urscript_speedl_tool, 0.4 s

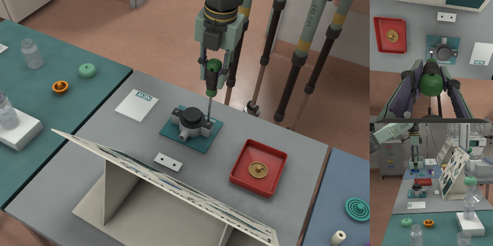R 73 512 559, 0 100 -2, -92 0 39, 31. Camera 734, 1 77 63, 100 -2 0

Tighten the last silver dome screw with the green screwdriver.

speedl(in_tool([0.000, 0.001, 0.018, -0.01, 0.01, 0.93]), a=5)
rq_move(210)
